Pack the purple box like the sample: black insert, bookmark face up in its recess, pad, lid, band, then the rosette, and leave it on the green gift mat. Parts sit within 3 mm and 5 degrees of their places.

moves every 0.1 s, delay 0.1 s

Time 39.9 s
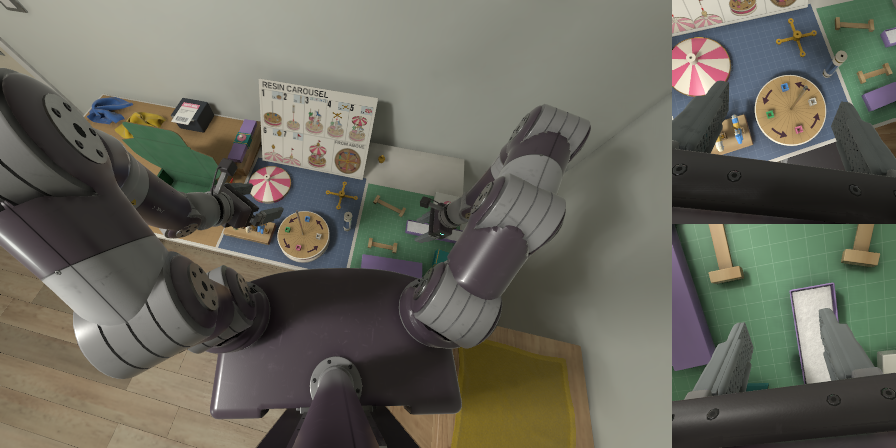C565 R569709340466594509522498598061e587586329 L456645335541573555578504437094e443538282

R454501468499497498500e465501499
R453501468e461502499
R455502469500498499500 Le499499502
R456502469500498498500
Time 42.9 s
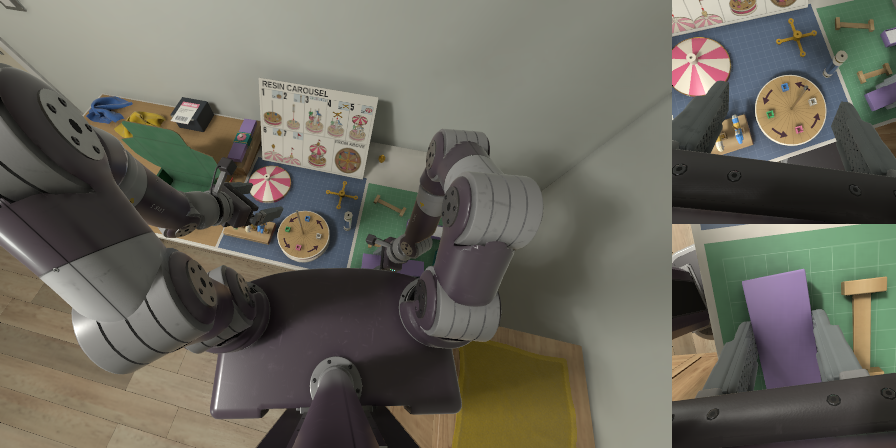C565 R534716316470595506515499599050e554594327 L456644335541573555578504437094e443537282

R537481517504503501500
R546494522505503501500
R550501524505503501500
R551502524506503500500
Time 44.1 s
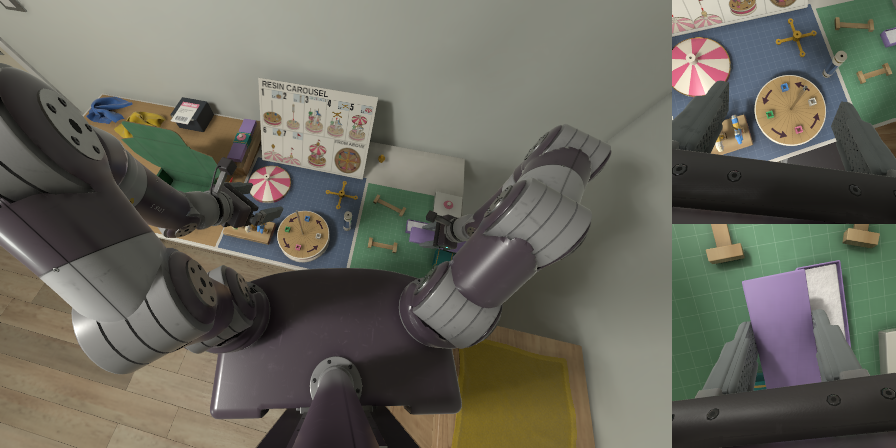C565 R575709336469592524524483596050e591587319 L456644335541573555578504437094e443537282

hold
hold
R500499506
R501499514
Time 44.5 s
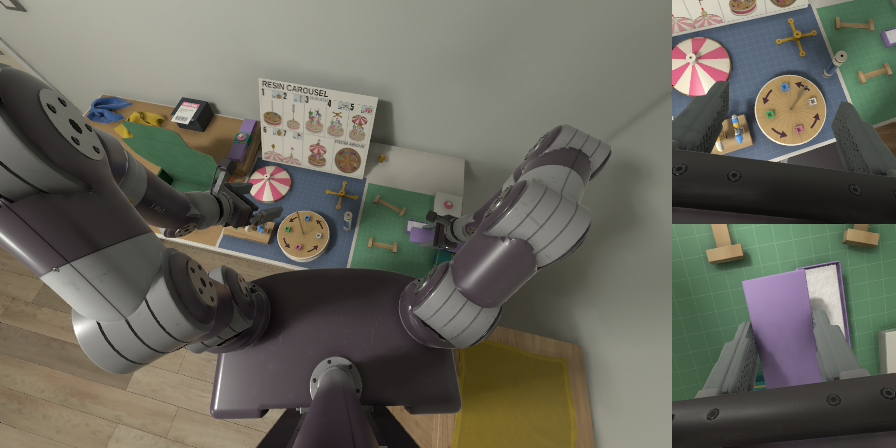C565 R575709336469592524524483596050e591587320 L456644335541573555578504437094e443537282

R501499522
R501501525
R501506519
R501510510500500500500
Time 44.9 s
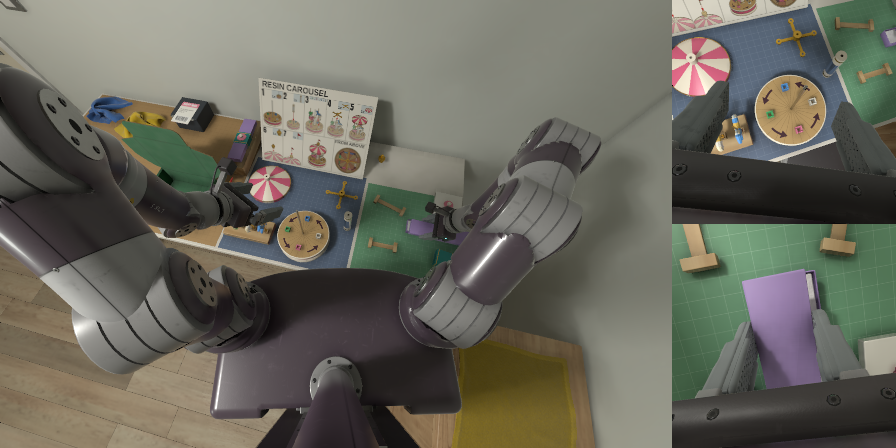C565 R576709344469592524524484596050e589588324 L456644335541573555578504437094e443537282

R500508505
R498504502500500500500
R498502502497500501500
R498503502493500501500
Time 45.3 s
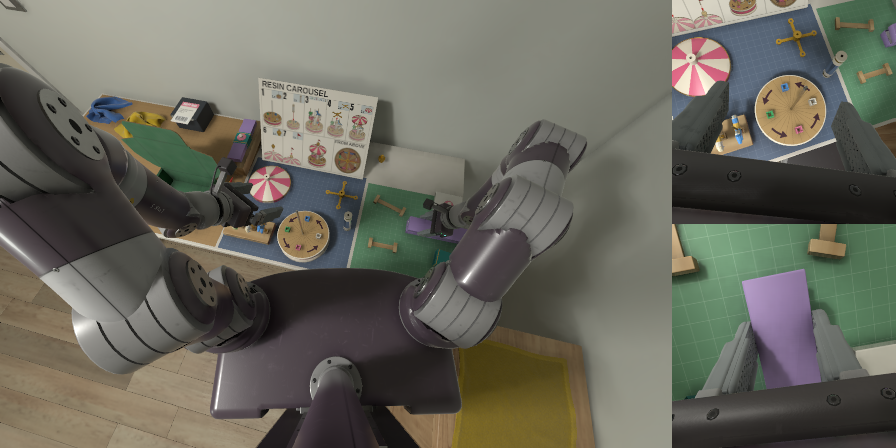C565 R576713348469592523524484596050e588591327 L456644335541573555578504437094e443537282

R498504502490499501500
R499505501489499501500
R499506500493500499500
R500507499497500497500
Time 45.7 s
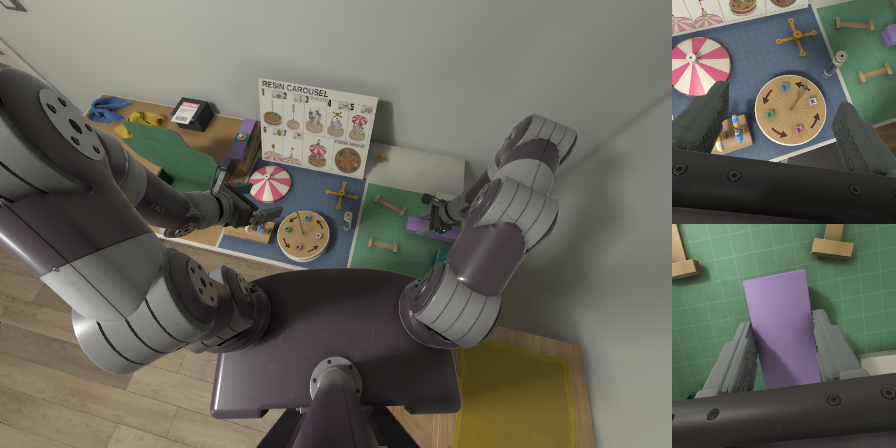C565 R575715349467594511523497597050e587593332 L456644335541573555578504437094e443537282

R499506498
R500506499500500498500
R500505499
R500504499
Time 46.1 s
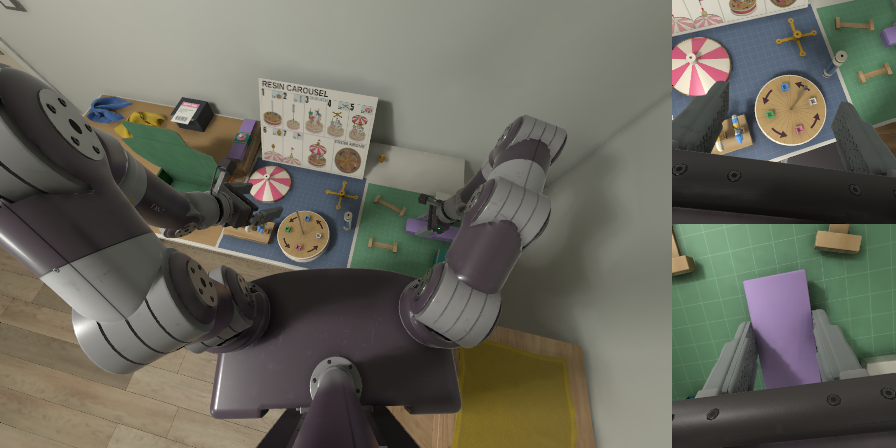C565 R575718349470595508523499597050e586595333 L456644335541573555578504437094e443537282

hold
R500501498
hold
hold
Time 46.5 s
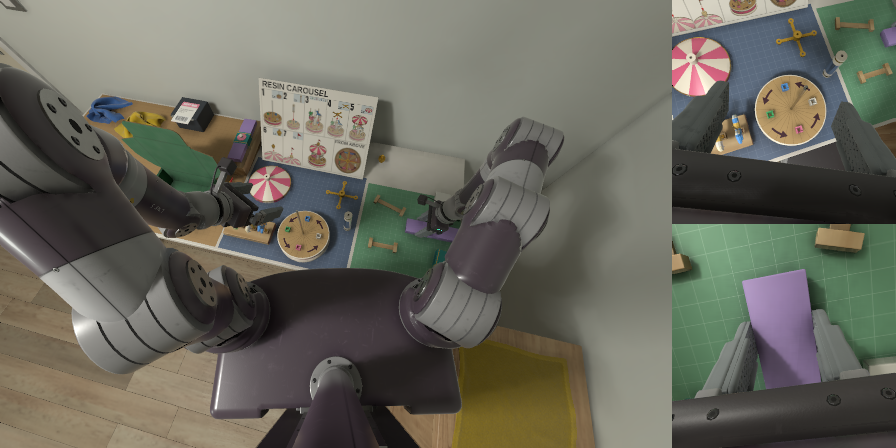C565 R575719349470595508523499597050e586596333 L456644335541573555578504437094e443537282

R505499497
R512498496
R518498495
R521499495
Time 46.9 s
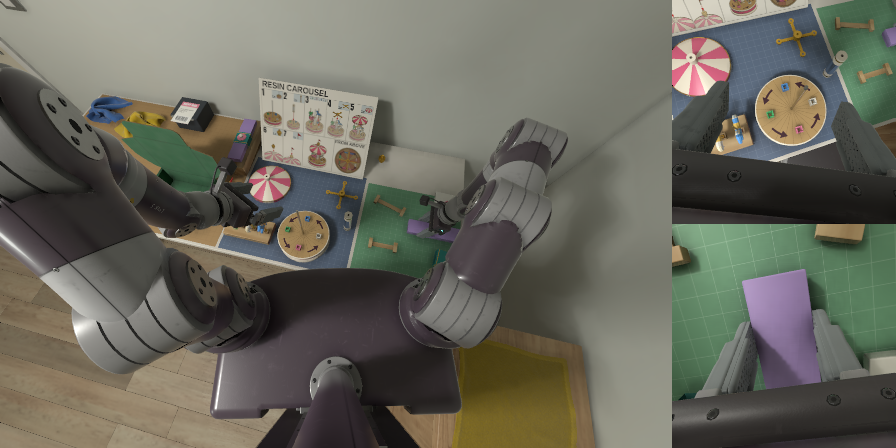C565 R578719348470595508523499597051e588596332 L456644335541573555578504437094e443537282

R518500496
R513500496
hold
R502500499500499500506
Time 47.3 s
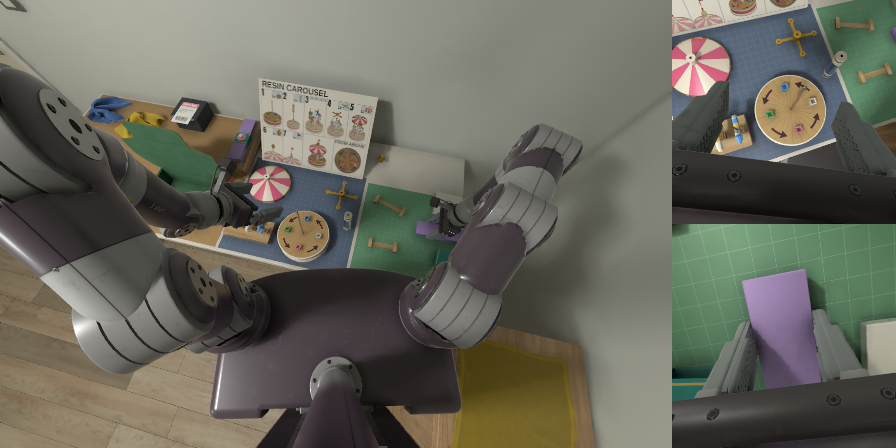C565 R585719347470595508523499597051e593597330 L456644335541573555578504437094e443537282

hold
hold
hold
hold
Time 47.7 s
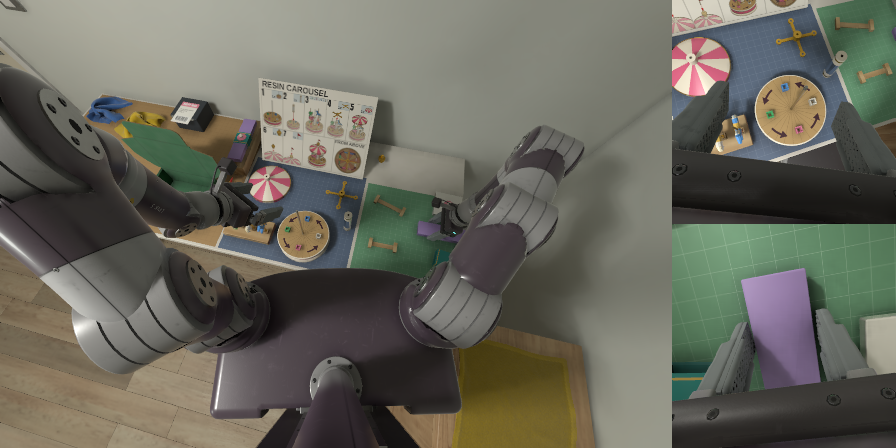C565 R586719347470595508523499597057e593597329 L456644335541573555578504437094e443537282

hold
hold
hold
R499498499
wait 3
R499491499
R500483497500501500500
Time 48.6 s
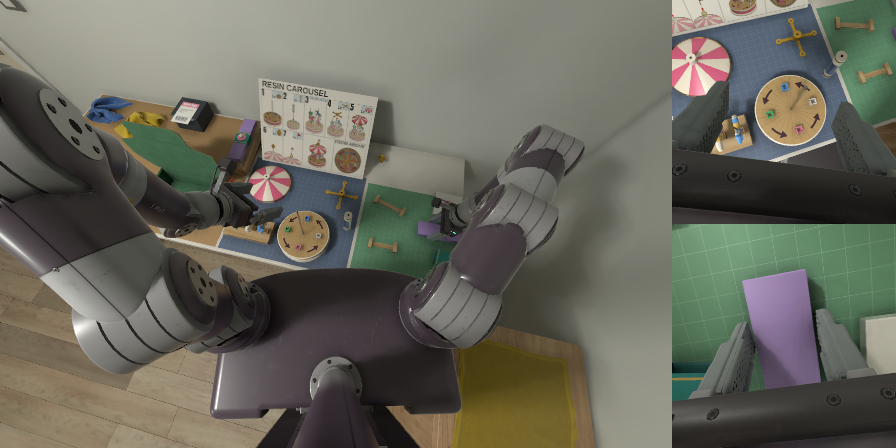C565 R585719346470595508523499597057e593597329 L456644335541573555578504437094e443537282

R502478487500502501500
R505478475501504502506
R508486464502506504500
R509495458501507505500
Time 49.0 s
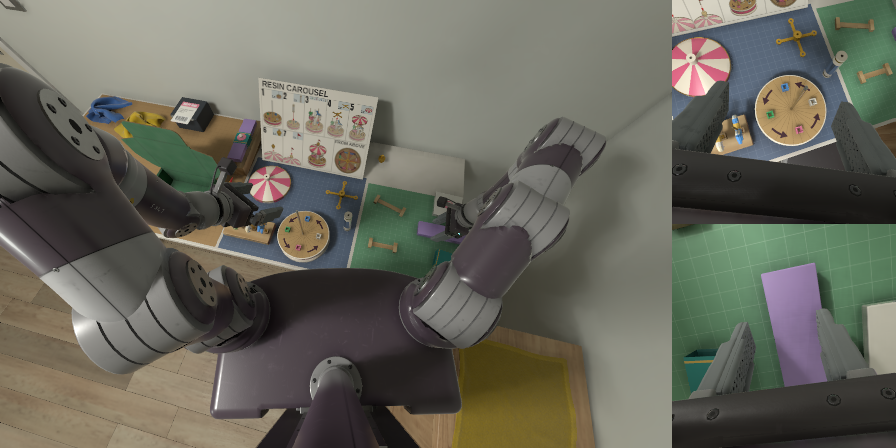C565 R587711341469595509526499597062e596589325 L456644334541573555578504437094e443537282

R509500458501507504500
R508501461501506504500
R506501471501505503500
R503500480500503502500
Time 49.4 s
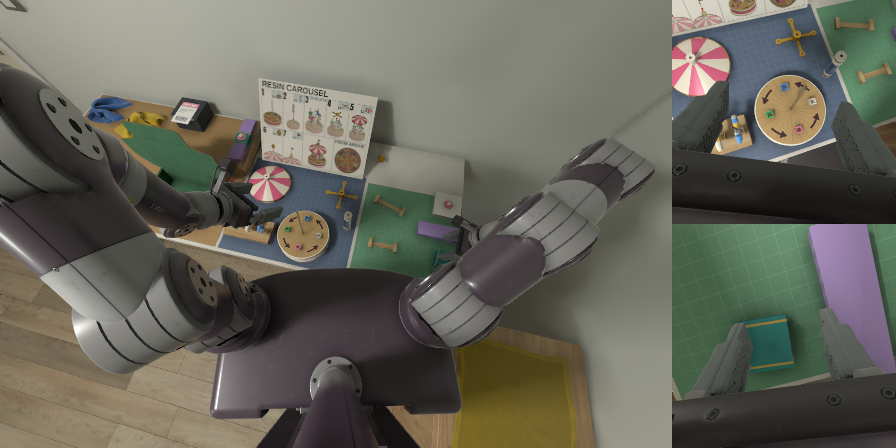C565 R591710325464592515535498594063e606588312 L456644335541573555578504437094e442537282

R501500490
hold
R499500499
hold
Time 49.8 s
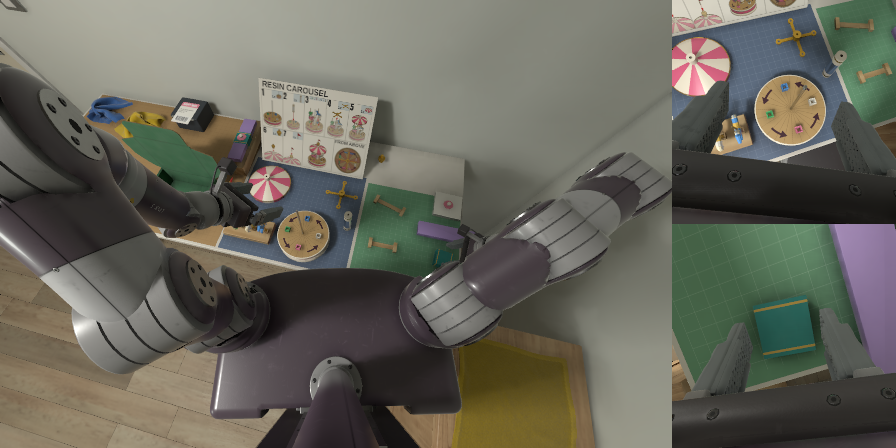C565 R592711320463592516538499593063e609589307 L456644335541573555578504437094e443537282

hold
R499504499500499500500
R498510498500498500500
R498514498500498500500
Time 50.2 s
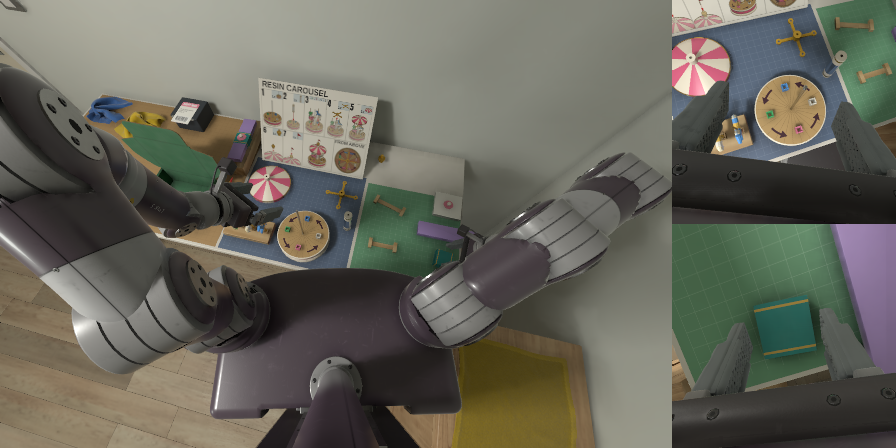C565 R592711319463592516537499593063e609590308 L456644335541573555578504437094e443537282

R499515499
R500514500
R499511499
R499506499500500499500
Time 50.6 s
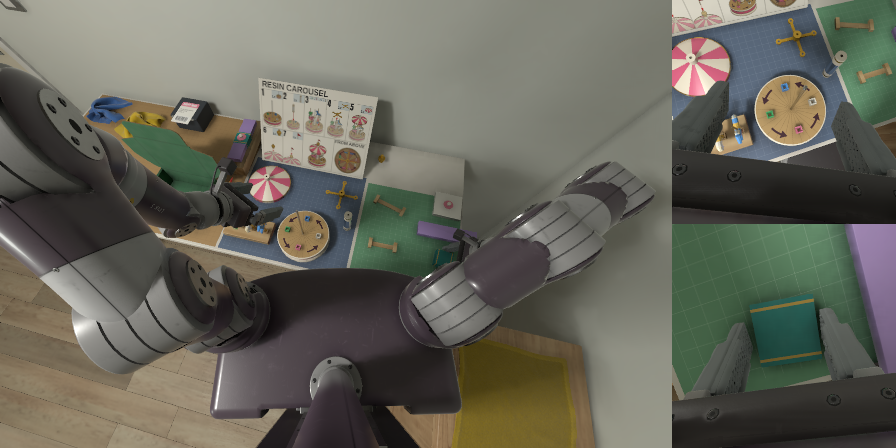C565 R591718319462591515536499593063e610596308 L456644335541573555578504437094e443537282

hold
hold
R499498500500500500491
hold
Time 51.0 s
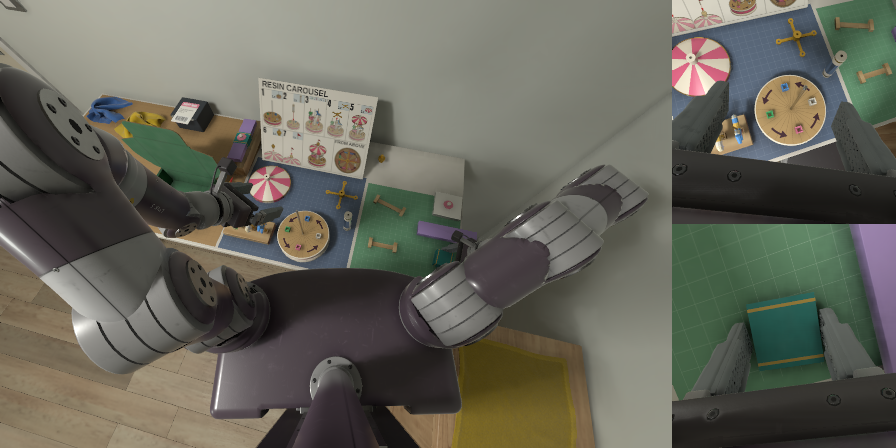C565 R591720319463592515536499593063e610598308 L456644335541573555578504437094e443537282

hold
hold
R499499499500500500497
R499499499500500500490
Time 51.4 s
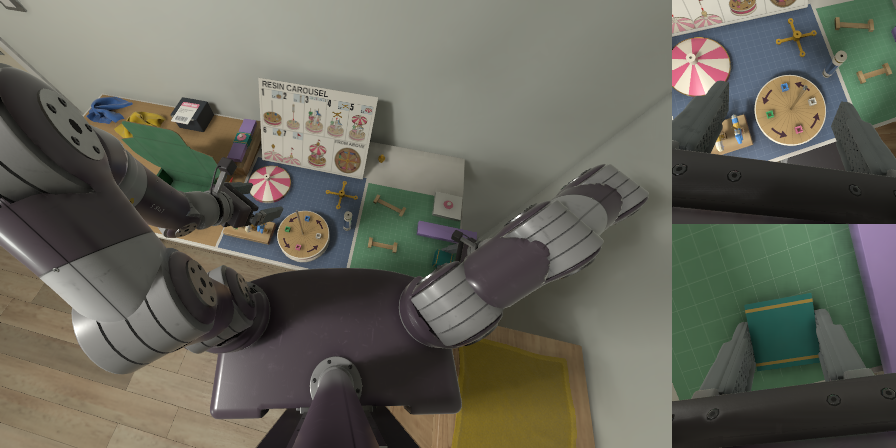C565 R591719319463592515536499593053e610597308 L456644335541573555578504437094e443537282

hold
R500500500500500500503
hold
hold
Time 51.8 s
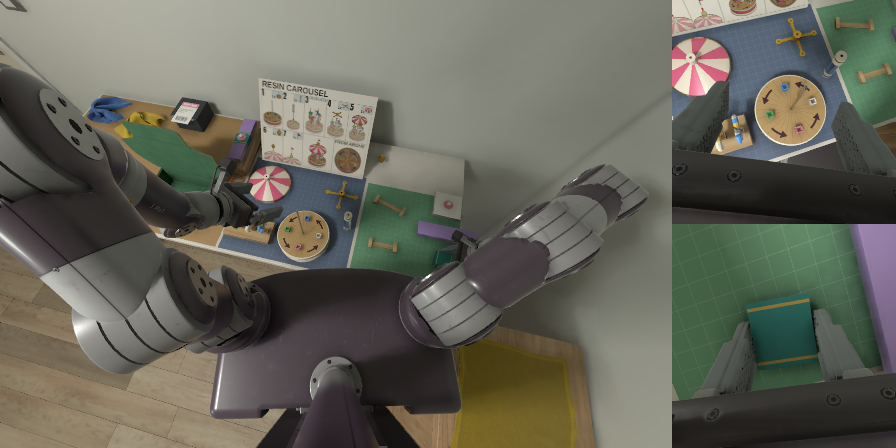C565 R592720319463592515536500593053e610598308 L456644335541573555578504437094e443537282

hold
R499498499500500500505
hold
hold
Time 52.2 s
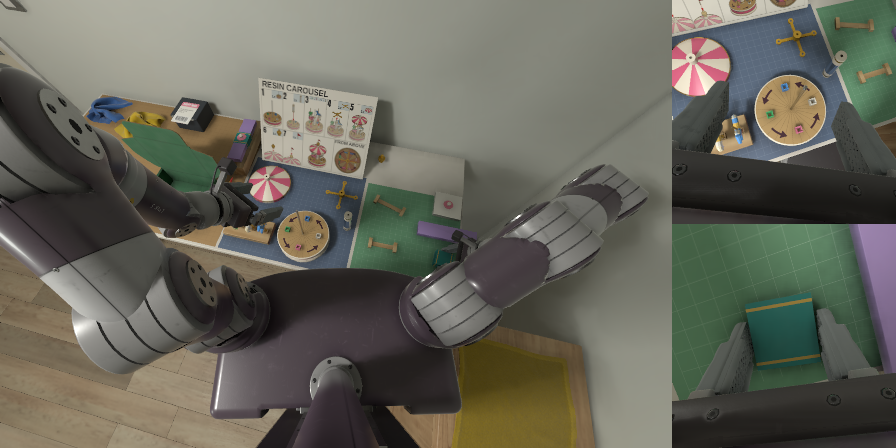C565 R591719319463592515536500593058e610598308 L456644335541573555578504437094e443537282

R499500500500500500496
hold
hold
hold
hold
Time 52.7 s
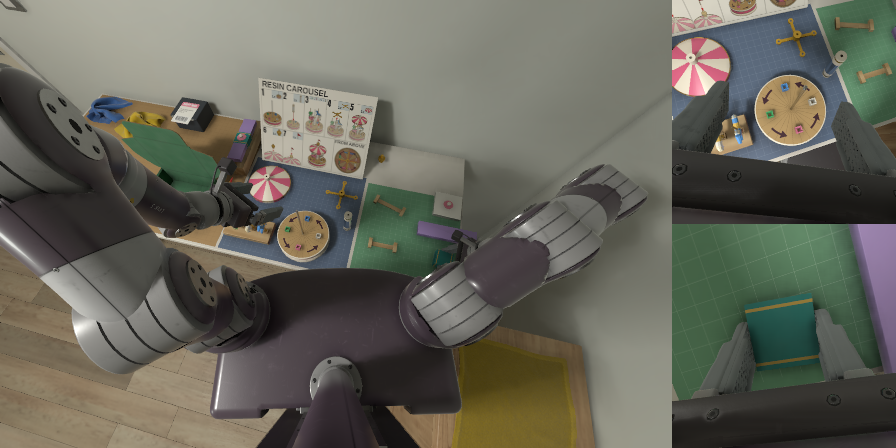C565 R591720319463592515536500593054e610598309 L456644335541573555578504437094e443537282

hold
R500498499501500499504
hold
R499499499500500500500
hold
R499499500500500500495
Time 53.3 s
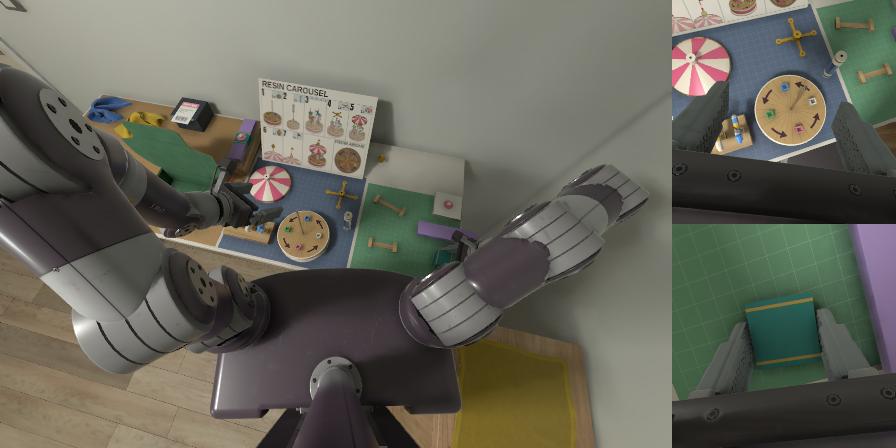C565 R592719319463592515536499593058e610597308 L456644335541573555578504437094e443537282

hold
hold
hold
hold
hold
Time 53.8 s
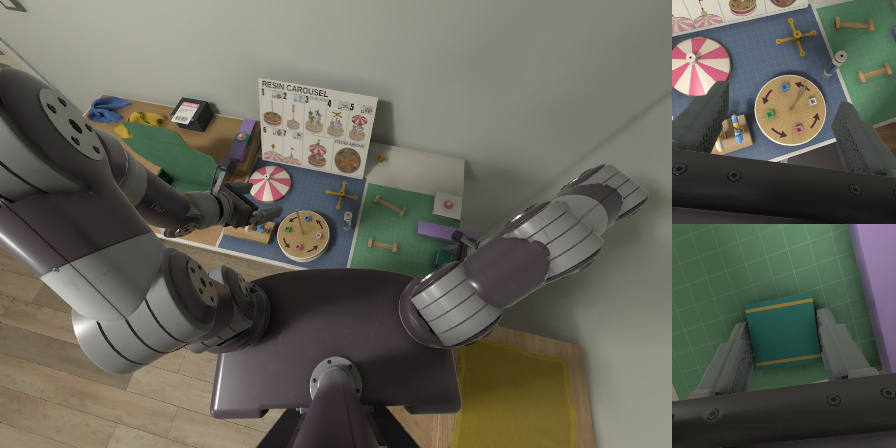C565 R591719319463592515536499593056e610597308 L456644335541573555578504437094e443537282

hold
hold
R500490499 L508505500500503501460
R501480500 L519511502499506502460
R509471503500499499500 L532518504498509503460
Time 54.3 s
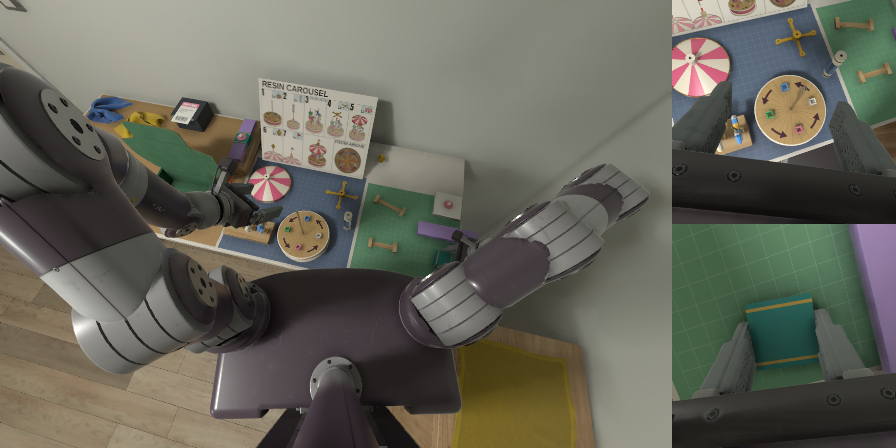C565 R592718319463592515536499593053e610596308 L457645335541573554577505436073e443537283

R519469508499498498500 L541522505498511503466
R532479513499497497500 L546525505498513504500
R543492517499496496500 L548526506498514504500
R548500518498495496500 L549527506498515504500
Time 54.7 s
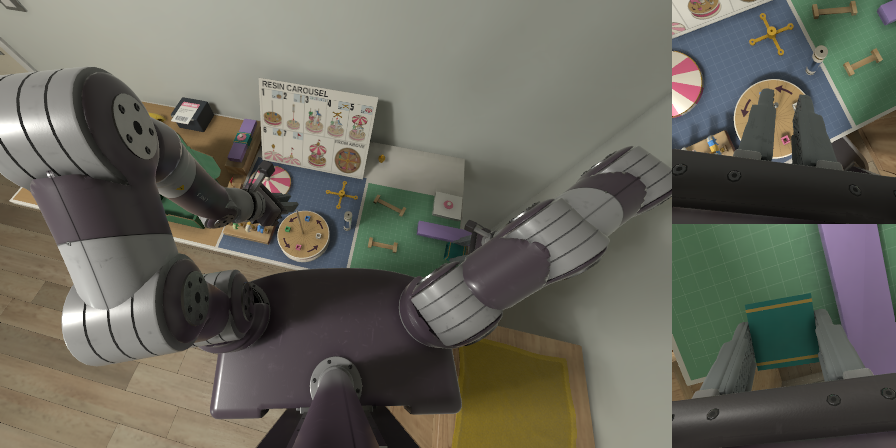C565 R600707322466593514533498594053e610585308 L473654338545577546566506425020e449543292

R549502519498496496500 L549527505499515504500
R548502519499496495500 L549526505499514504500
R546504517499496495500 L548526505498514504500
R537512514499497495500 L547526505498514504500
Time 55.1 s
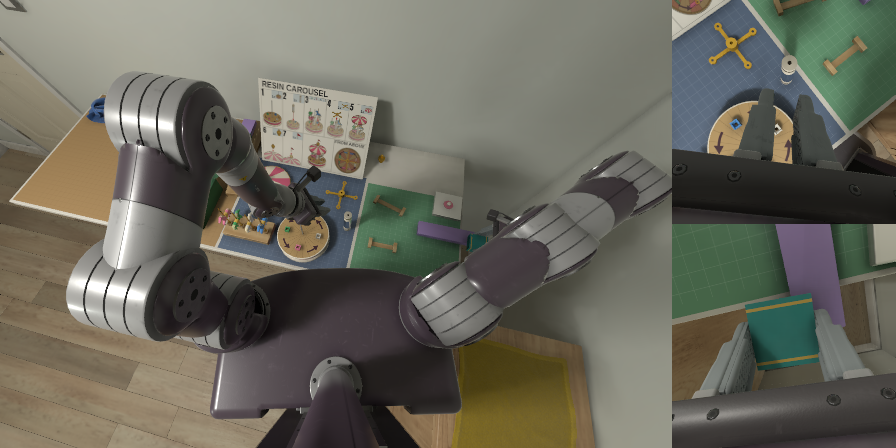C565 R620708330470595509527499596053e612590308 L494665340548581534548508413020e461552302

R526521510500498496500 L547526506498514504500
R513523505 L548527506498515504500
R504519501500499499500 L548526506498515504500
R499511500 L547526505498514504500
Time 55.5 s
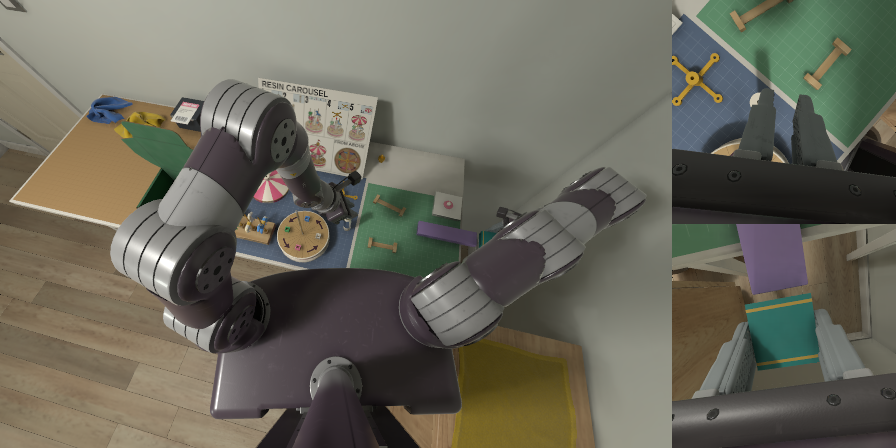C565 R632715335474596507524499597053e613602309 L515677343548585521529507404020e476562311

L547526506499514503500
L547526506499514503500
L547525506498514504500
L548526507498514504500
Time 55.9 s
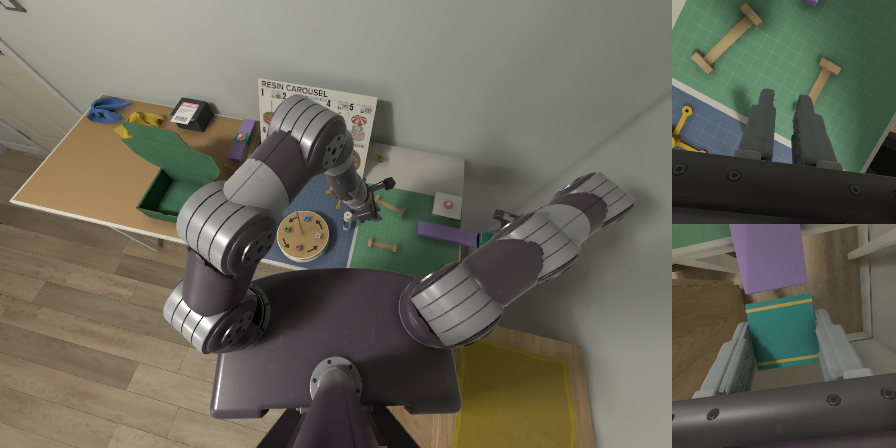C565 R632718335475597507523499597053e613605310 L535688346545589508508505400020e491574319

L548526507498514503500
L547526507499514503500
L542527506499513503500
L532532505499509503500
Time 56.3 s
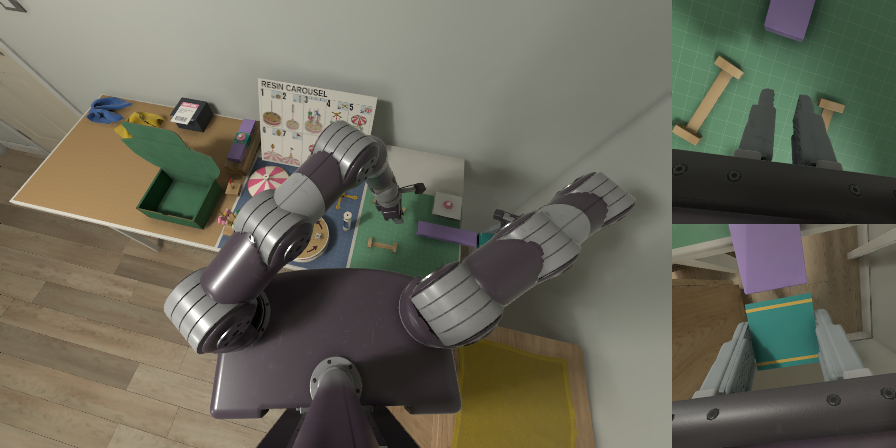C565 R632718335475597507523499597053e613605310 L555700349540592496487502401020e504590322

L520534503500506502500
L509530502
L503523500
L500512500
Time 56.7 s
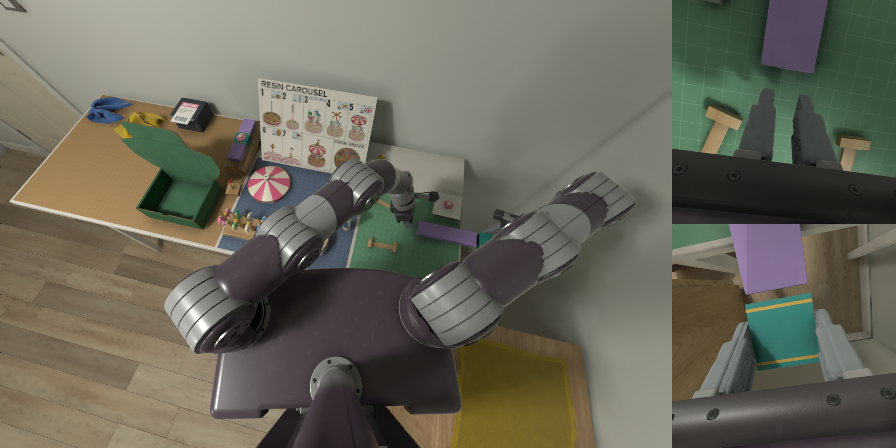C565 R632718335475596507523499597053e613605310 L565713351536593491477499403020e508612321

hold
hold
hold
hold
hold
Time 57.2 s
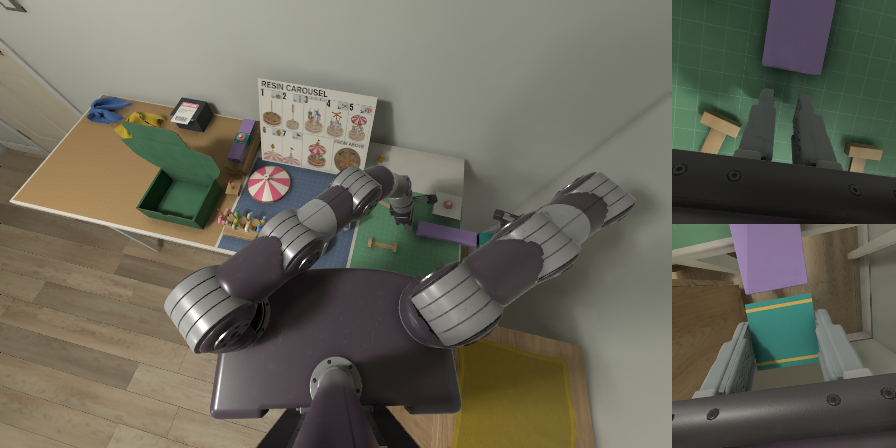C565 R632718335475596507523499597053e613605310 L566717351536593492477500403020e508615321

L498498498
hold
hold
L498499499
hold
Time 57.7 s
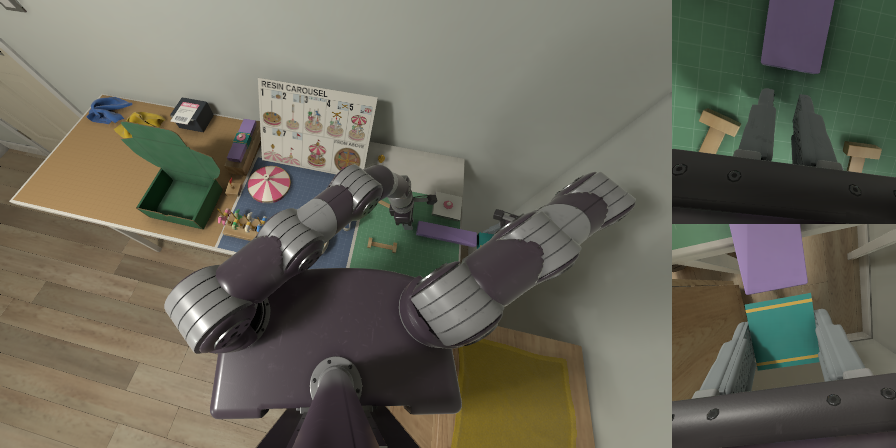C565 R632718335475596507523499597053e613605310 L565717351536593492477500403020e508615321

L499499499
R497499499 L504502498
R495498500 L508505497500500499500
R493498500 L509506496
